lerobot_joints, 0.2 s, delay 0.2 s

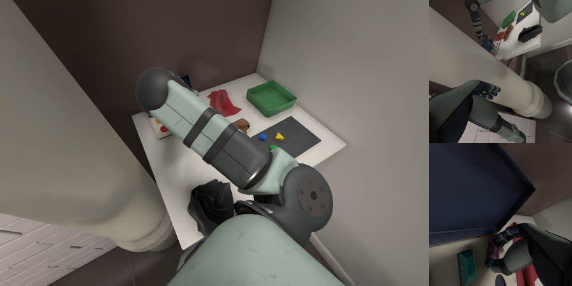R joints 114 -13 -39 78 -6 -29 75, 595 -397 28, 0 0 -100, 28 -96 0, 34, tips 13 16 105, 20 62 105, 5 62 105, -8 34 55. L joints 103 107 121 137 83 -42 -100, 270 329 164, 1 0 -100, -58 82 -1, 81, tips 13 10 103, 18 -89 104, 3 -90 105, -11 -90 102. Torso joints 668. Base. Head -46 54. Camera 104 -51 551, 41 -42 -81, -72 -70 0
{"right_j1.pos": 114.0, "right_j2.pos": -13.0, "right_j3.pos": -38.9, "right_j4.pos": 77.6, "right_j5.pos": -6.5, "right_j6.pos": -29.3, "right_j7.pos": 75.4, "right_grip.pos": 42, "right_thumb_x.pos": 12.6, "right_thumb_y.pos": 15.9, "right_thumb_z.pos": 104.5, "right_index_x.pos": 19.9, "right_index_y.pos": 62.1, "right_index_z.pos": 105.2, "right_middle_x.pos": 5.1, "right_middle_y.pos": 62.4, "right_middle_z.pos": 105.4, "right_ring_x.pos": -8.4, "right_ring_y.pos": 33.5, "right_ring_z.pos": 55.3, "left_j1.pos": 102.6, "left_j2.pos": 106.7, "left_j3.pos": 121.1, "left_j4.pos": 136.8, "left_j5.pos": 82.7, "left_j6.pos": -41.5, "left_j7.pos": -99.6, "left_grip.pos": 100, "left_thumb_x.pos": 12.6, "left_thumb_y.pos": 10.3, "left_thumb_z.pos": 103.3, "left_index_x.pos": 17.7, "left_index_y.pos": -89.0, "left_index_z.pos": 104.3, "left_middle_x.pos": 3.4, "left_middle_y.pos": -89.5, "left_middle_z.pos": 105.3, "left_ring_x.pos": -10.5, "left_ring_y.pos": -90.1, "left_ring_z.pos": 102.1, "t1.pos": 668.1, "forward.pos": 0.0, "left.pos": 0.0, "turn_left.pos": 0.0, "pan.pos": -45.7, "tilt.pos": 54.3}

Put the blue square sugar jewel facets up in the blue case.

{"right_j1.pos": 116.7, "right_j2.pos": -13.4, "right_j3.pos": -39.2, "right_j4.pos": 78.4, "right_j5.pos": -7.2, "right_j6.pos": -31.0, "right_j7.pos": 74.3, "right_grip.pos": 42, "right_thumb_x.pos": 12.6, "right_thumb_y.pos": 16.0, "right_thumb_z.pos": 104.6, "right_index_x.pos": 19.9, "right_index_y.pos": 61.5, "right_index_z.pos": 105.2, "right_middle_x.pos": 5.1, "right_middle_y.pos": 62.6, "right_middle_z.pos": 105.4, "right_ring_x.pos": -8.4, "right_ring_y.pos": 33.5, "right_ring_z.pos": 55.4, "left_j1.pos": 102.6, "left_j2.pos": 106.7, "left_j3.pos": 121.1, "left_j4.pos": 136.9, "left_j5.pos": 82.7, "left_j6.pos": -41.5, "left_j7.pos": -99.6, "left_grip.pos": 100, "left_thumb_x.pos": 12.6, "left_thumb_y.pos": 10.3, "left_thumb_z.pos": 103.3, "left_index_x.pos": 17.7, "left_index_y.pos": -89.0, "left_index_z.pos": 104.3, "left_middle_x.pos": 3.4, "left_middle_y.pos": -89.5, "left_middle_z.pos": 105.3, "left_ring_x.pos": -10.5, "left_ring_y.pos": -90.1, "left_ring_z.pos": 102.1, "t1.pos": 668.1, "forward.pos": -0.2, "left.pos": -0.1, "turn_left.pos": 0.0, "pan.pos": -45.7, "tilt.pos": 54.3}
